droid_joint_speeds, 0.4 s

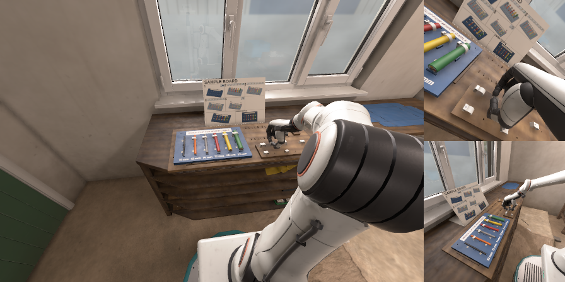R joints 38 2 113 23 47 -72, 543 -247 47, -1 0 -100, 100 0 -1, 0, tips 25 52 154, 26 80 157, 10 62 91, -14 58 81, -31 59 74. Torso joints 284. Base. Head -7 42. Camera 24 145 578, 74 -9 -67, -12 -99 0

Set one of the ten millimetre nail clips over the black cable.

[-0.29, -0.21, 0.01, -0.29, 0.04, 0.50, 1.00, 0.000, 0.003, 0.001, 0.000, -0.003, -0.001, 0.000, 0.004, -0.006, 0.001, 0.005, -0.003, -0.001, 0.002, -0.002, 0.000, 0.000, 0.000, 0.000, 0.00, 0.00]
